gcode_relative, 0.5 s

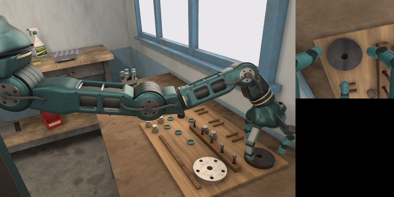R 715 -171 59, 0 0 -100, -80 60 0, 95, tips 0 -56 152, 48 28 152, -48 28 152. Base. Camera 286 -580 498, 20 88 -43, 96 -27 -10

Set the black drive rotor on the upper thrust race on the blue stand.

G91 G1 X0.0 Y-1.2 Z-32.3 A0.0 B0.0 C-0.5 S95.0
